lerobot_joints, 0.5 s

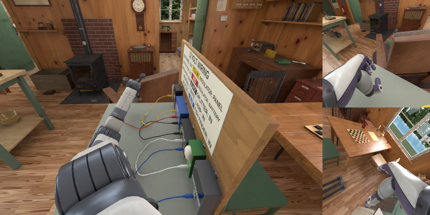R joints 11 117 22 86 115 -85 7, 428 -489 497, 0 0 -100, 100 0 0, 96, tips 15 -12 123, 21 106 124, 4 106 125, -13 107 122, -28 104 102. L joints 4 53 39 70 10 -72 80, 384 856 88, 46 18 -87, 38 -93 0, 15, tips 17 -26 106, 17 -68 108, 6 -43 74, -10 -40 66, -21 -39 59. Torso joints 650. Base. Head 58 35. Camera 97 75 579, 43 69 -57, 85 -53 0
{"right_j1.pos": 10.7, "right_j2.pos": 117.3, "right_j3.pos": 22.3, "right_j4.pos": 86.5, "right_j5.pos": 114.8, "right_j6.pos": -85.3, "right_j7.pos": 6.9, "right_grip.pos": 100, "right_thumb_x.pos": 14.9, "right_thumb_y.pos": -12.0, "right_thumb_z.pos": 123.1, "right_index_x.pos": 21.1, "right_index_y.pos": 105.7, "right_index_z.pos": 124.2, "right_middle_x.pos": 3.9, "right_middle_y.pos": 106.3, "right_middle_z.pos": 125.3, "right_ring_x.pos": -12.5, "right_ring_y.pos": 106.7, "right_ring_z.pos": 121.6, "right_little_x.pos": -28.1, "right_little_y.pos": 104.4, "right_little_z.pos": 102.2, "left_j1.pos": 4.5, "left_j2.pos": 53.3, "left_j3.pos": 39.4, "left_j4.pos": 70.2, "left_j5.pos": 10.1, "left_j6.pos": -71.9, "left_j7.pos": 80.2, "left_grip.pos": 15, "left_thumb_x.pos": 16.9, "left_thumb_y.pos": -26.1, "left_thumb_z.pos": 106.5, "left_index_x.pos": 17.2, "left_index_y.pos": -68.5, "left_index_z.pos": 107.9, "left_middle_x.pos": 6.1, "left_middle_y.pos": -43.2, "left_middle_z.pos": 74.1, "left_ring_x.pos": -10.2, "left_ring_y.pos": -40.2, "left_ring_z.pos": 65.9, "left_little_x.pos": -21.3, "left_little_y.pos": -38.6, "left_little_z.pos": 59.2, "t1.pos": 650.1, "forward.pos": 0.0, "left.pos": 0.0, "turn_left.pos": 0.0, "pan.pos": 58.0, "tilt.pos": 35.0}

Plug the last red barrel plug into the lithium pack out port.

{"right_j1.pos": 10.7, "right_j2.pos": 117.3, "right_j3.pos": 22.2, "right_j4.pos": 86.6, "right_j5.pos": 114.7, "right_j6.pos": -85.2, "right_j7.pos": 6.9, "right_grip.pos": 100, "right_thumb_x.pos": 14.9, "right_thumb_y.pos": -12.0, "right_thumb_z.pos": 123.1, "right_index_x.pos": 21.1, "right_index_y.pos": 105.6, "right_index_z.pos": 124.2, "right_middle_x.pos": 3.9, "right_middle_y.pos": 106.3, "right_middle_z.pos": 125.3, "right_ring_x.pos": -12.6, "right_ring_y.pos": 106.7, "right_ring_z.pos": 121.6, "right_little_x.pos": -28.1, "right_little_y.pos": 104.3, "right_little_z.pos": 102.2, "left_j1.pos": -1.5, "left_j2.pos": 51.6, "left_j3.pos": 48.8, "left_j4.pos": 66.7, "left_j5.pos": -2.0, "left_j6.pos": -76.3, "left_j7.pos": 95.5, "left_grip.pos": 15, "left_thumb_x.pos": 17.5, "left_thumb_y.pos": -26.8, "left_thumb_z.pos": 106.8, "left_index_x.pos": 17.2, "left_index_y.pos": -69.0, "left_index_z.pos": 107.7, "left_middle_x.pos": 6.1, "left_middle_y.pos": -43.3, "left_middle_z.pos": 74.3, "left_ring_x.pos": -10.4, "left_ring_y.pos": -40.5, "left_ring_z.pos": 66.0, "left_little_x.pos": -21.0, "left_little_y.pos": -38.6, "left_little_z.pos": 59.2, "t1.pos": 650.8, "forward.pos": 0.0, "left.pos": 0.0, "turn_left.pos": 0.0, "pan.pos": 57.9, "tilt.pos": 35.0}
